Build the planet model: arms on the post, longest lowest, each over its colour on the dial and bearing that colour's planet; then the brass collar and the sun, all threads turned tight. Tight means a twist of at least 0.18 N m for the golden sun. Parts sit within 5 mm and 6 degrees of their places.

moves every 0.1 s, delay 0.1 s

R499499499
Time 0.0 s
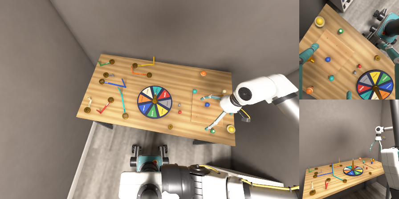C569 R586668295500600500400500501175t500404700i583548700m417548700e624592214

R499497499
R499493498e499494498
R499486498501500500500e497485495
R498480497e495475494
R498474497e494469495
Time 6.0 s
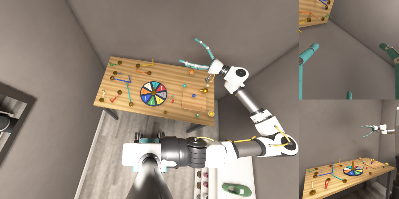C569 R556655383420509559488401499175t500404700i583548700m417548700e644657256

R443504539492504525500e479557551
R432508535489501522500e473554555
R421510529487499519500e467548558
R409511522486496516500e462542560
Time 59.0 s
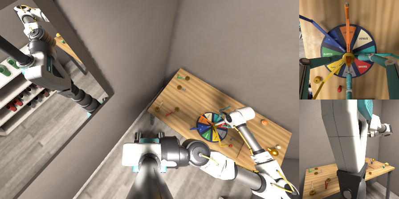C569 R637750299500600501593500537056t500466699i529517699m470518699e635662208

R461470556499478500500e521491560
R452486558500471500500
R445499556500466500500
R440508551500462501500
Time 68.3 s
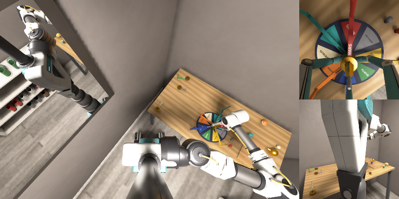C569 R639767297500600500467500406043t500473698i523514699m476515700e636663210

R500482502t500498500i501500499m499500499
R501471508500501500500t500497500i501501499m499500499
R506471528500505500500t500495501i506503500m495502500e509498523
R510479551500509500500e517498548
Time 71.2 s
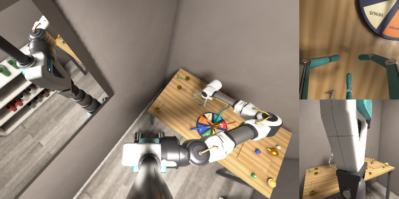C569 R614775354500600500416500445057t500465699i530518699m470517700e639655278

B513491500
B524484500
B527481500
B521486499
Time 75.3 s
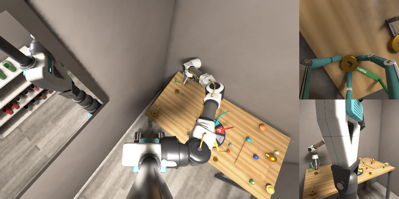C569 R592788410500600500400500508047t500470699i526516699m474515700e596672328

Rt500505500i497498500m504497500
Rt500500501i501500500m500500499
Rt500510497i487492496m514492495
Rt500522492i473484490m528484489
Rt500531488i462478484m538478484
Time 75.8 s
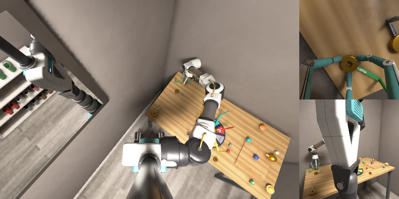C569 R592788410500600500400500508042t500473700i524514699m476514699e595673328

R499496498
R499487498t500528490
R500476495i463477484e511484497
R506465480500498500500t500527491e531471486
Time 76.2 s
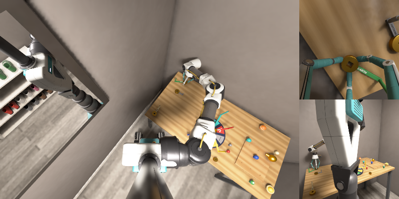C569 R592788410500600500400500508039t500476698i523515699m478514699e596672327

R511460462500495500500e549463472
R518464443500490500500e561464457
R521473430500485500500e563473447
R522482424500481500500e559481441
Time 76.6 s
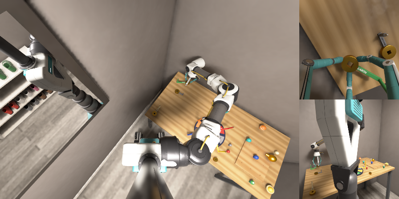C569 R595777401500600500400500503039t500476698i523515699m478514699e611661319

R522488421499479501500e553486437
R522492421499478501500e547493435
R522496421499478501500e541496434
R522503422499481500500e536507430
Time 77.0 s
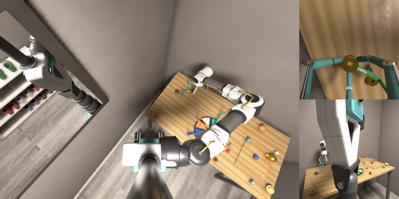C569 R603772376500600501402500480039t500476698i523515699m478514699e629655299

R520509428500484500500
R516516443500489500500
R510520463
R505516481499497500500
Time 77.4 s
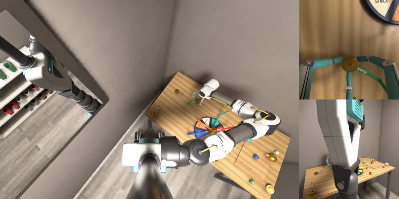C569 R610776352500600501408500461039t500476698i523515699m478514699e640657276

hold
hold
R499499498
hold
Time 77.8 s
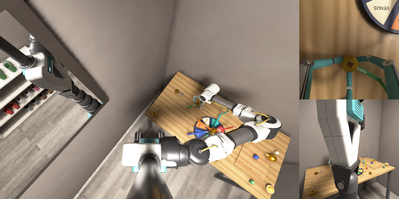C569 R611780348500600500409500459039t500476698i523515699m478514699e640658275

hold
R499496499i463476483m537479484
R499490499e501501494
R499481499e501498491
R499473499e501492489
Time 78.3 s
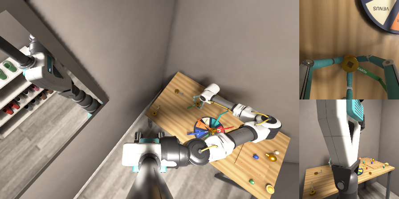C569 R611779348500600500409500459039t500476698i524515699m478514699e640659275

R500466498e501486489
R499462499e501482490
R499464499e501480492
R499469499e500481494
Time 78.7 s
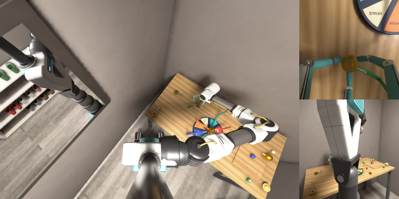C569 R611778350500600500409500459039t500476698i524515699m478514699e640663272

R499471499e500481495
R499472499e500482495
R499473499e500484495
R499479499e499488496
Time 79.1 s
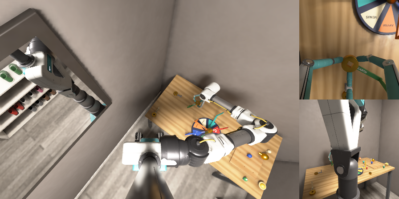C569 R611778350500600500409500459039t500476698i524515699m478514699e640666271

Re498495498
hold
R499497499
hold
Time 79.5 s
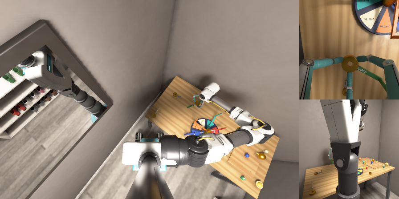C569 R611780350500600499409499459039t500476698i524515699m478514699e640670270

hold
hold
R499496498
R501487493500499500500t500526491i462477482
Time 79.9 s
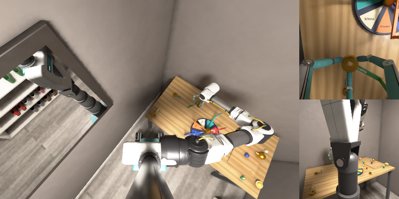C569 R611780350500600500409500459039t500476698i524515699m478514699e640670270

R503477484500498500500
R509469467501495500500
R514467451500491500500
R518469438500487500500
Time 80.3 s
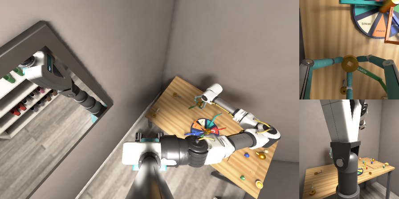C569 R614772342500600500411500455039t500476698i523515698m478514699e643663261

R520472432500484500500
R521476429500481500500
R521478428499480500500
R521481428499480500500e490448444
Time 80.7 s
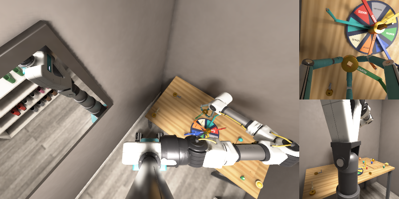C569 R621764320500600500421500438039t500476698i523515698m478514699e644645242

R521483428499481500500e486449444
R521489429500483500500e482453450
R520495433500485500500e481459459
R514506448499490500500
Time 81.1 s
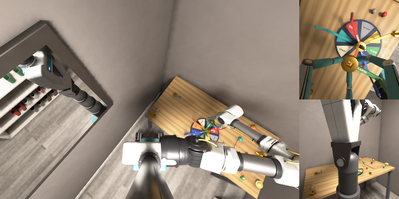C569 R628760300500600501434500425039t500476698i523515698m478514699e640633229

R509513466499494500500
R504513484
hold
hold
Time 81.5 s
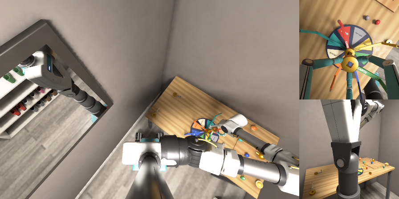C569 R631764288500600500440500420039t500476698i523515698m478514699e637626223

hold
hold
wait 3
R498499501
hold
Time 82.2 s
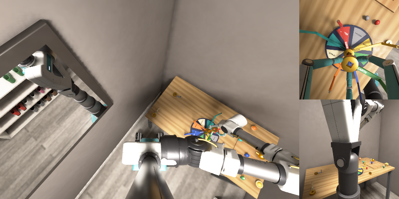C569 R631764288500600500440500420039t500476698i523515698m478514699e637626223

hold
hold
hold
R499510500500499500500
R499522500
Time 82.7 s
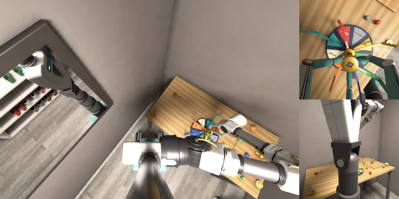C569 R631765289500600500440500420039t500476698i523515698m478514699e637627224

R499538500
R498548500500499500500
R498548500
R498541500
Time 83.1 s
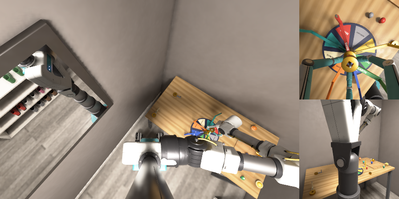C569 R632777289500600499441499419039t500476698i523515698m478514699e640632229

R498529499
R498520499
R499511499
hold
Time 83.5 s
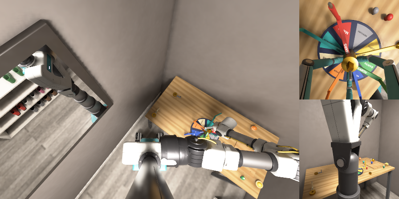C569 R631788289500600500441499419039t500476698i523515698m478514699e642640235

hold
R499500500
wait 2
R499499500t500513496i480488493m519489494
R499497500t500501500i500500501m500500501
R499496500t500499500i501500500m499500500e500500495
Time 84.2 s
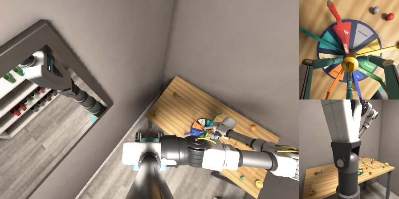C569 R632788289500600500441499419039t500476698i523515698m478514699e643641236

R499493500t500499500i501500500m499501500
R499482500t500498499i501500499m499500499
R497468501t500497500i501501500m499501500
R492450506500501500500t500494501i504502500m495502500
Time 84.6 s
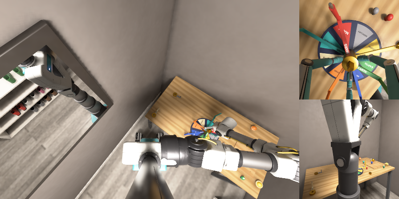C569 R631787289500600500441500419044t500474698i526516699m475515699e642640234

R483441513500502500500t500494501
R468448525500505500500t500495501
R454465536500508500500i501500501e503512508
R443485544500511500500
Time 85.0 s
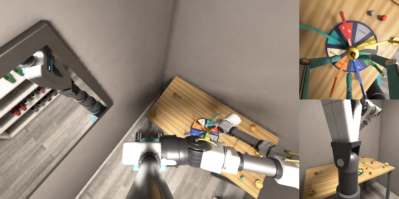C569 R627770293500600500439500421055t500467699i529518699m471517699e640632229

R437500547500514500500t500499500
R434507546500516500500
R431510543500519500500
R429511539500520500500
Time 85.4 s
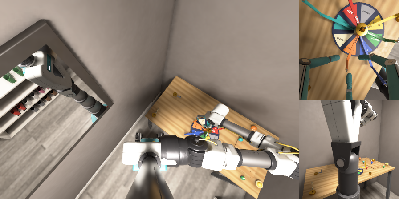C569 R605767309500600500426500432056t500465699i530518700m471517699e644649244

R427511536500522500500
R425511532500523500500
R424511529501524500500e483554561
R423511525501524500500e477551561
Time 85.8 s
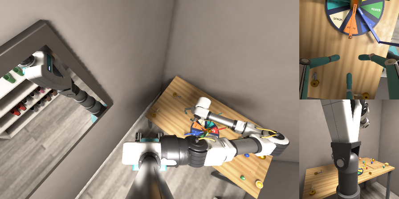C569 R581772321500600499412500453056t500465699i530518700m471517699e641668265

R422512521501524500500
R421513517500523500500
R421514513500522500500
R421516510501520500500
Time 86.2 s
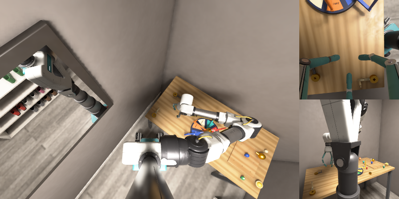C569 R556776328500600499403500478056t500465699i530518700m471517699e630686285

R421519506501519500500
R421522502501517500500
R423526499500514500500e444545532
R429534497500511500500e445541524
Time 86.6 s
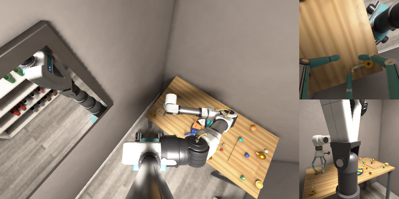C569 R534782331500600500400500496056t500465699i530518700m471517699e617700296

R439541496501508500500e450537515
R457542496501505501500
R476537496501503501500
R490525497
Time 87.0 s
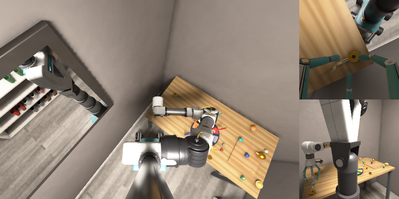C569 R514794330501600500400501507056t500465699i530518700m471517699e600713303

hold
R499504499
hold
hold
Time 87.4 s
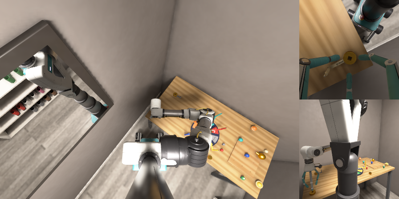C569 R512801330500600500400500509056t500465699i530518700m471517699e598716302

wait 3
R499499498
hold
hold
R499512498
R498525498
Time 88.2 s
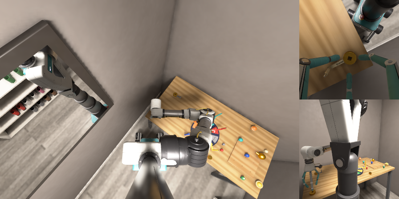C569 R512801329500600500400500508056t500465699i530518700m471517699e598716302

R498534498
R498533499t500502501i497498500m502499501
R499523499t500504501i496497500m503498501
Rt500505500i496497500m504497500
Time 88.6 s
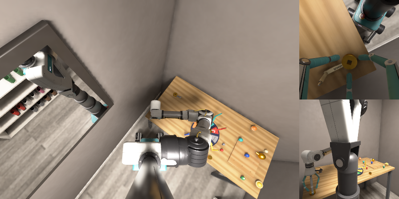C569 R511811329500600500400500509054t500466700i528517700m471517700e595719300

Rt500506500i495497500m505497500
Rt500506500i495497500m505497500
Rt500506500i495497500m501500500
Rt500502499i498499499m502499499
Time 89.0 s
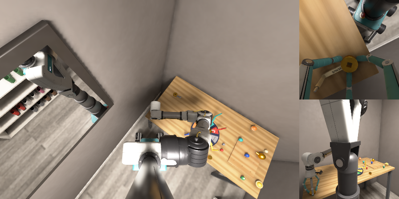C569 R511813329500600500400500508043t500473700i524514700m475514700e595720299

Rt500512496i485491495m516491495
Rt500523492i471483488m531482488
Rt500531488i461478482m540477482
R499497499t500529490
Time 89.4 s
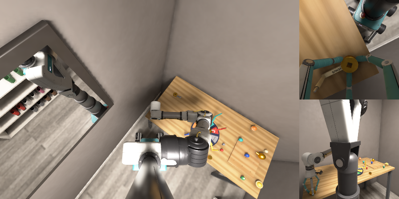C569 R511813329500600500400500508039t500476699i523513699m476514699e595720299

R501488499
R505477500500499500500
R523465502500498500500i461478483
R542459502500496500500
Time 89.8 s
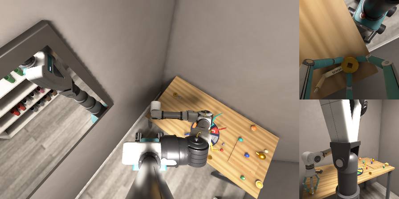C569 R512809329500600500400500508038t500477698i523514699m476514699e598717299

R560457502500494500500
R569459500500491500500e561451481
R574461498500489499500
R575462495500488499500
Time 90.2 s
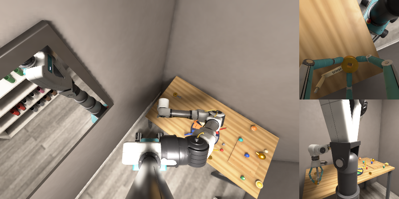C569 R529798330499600500400499502038t500477698i522514699m476514699e612707296

R575464491499486499500
R575465488500485500500t500527491i461478482m540478482
R575466485500484500500
R575466481500483500500
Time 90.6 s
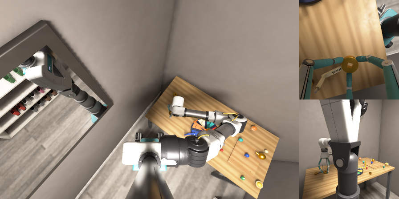C569 R557785327500600500401500485038t500477698i522514699m476514699e634684279

R574466477500483499500
R573467475500483499500
R572467471500483499500
R570468467499483499500i460479482m541478482
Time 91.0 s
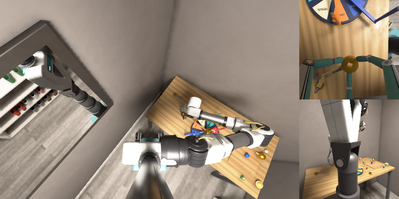C569 R581774321500600500406500466038t500477698i523514699m476515699e643663259

R569469463499483500500
R568471460500484500500e497438431
R567473457500485500500t500526491m540478483e490443434
R566476454500487499500
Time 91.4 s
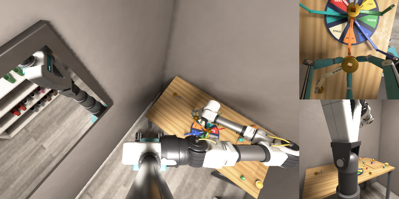C569 R602766310499600500413499450038t500477698i523514699m476515699e644648243

R564483450500488499500
R559491450500490499500
R545503459
R530513472500496499500
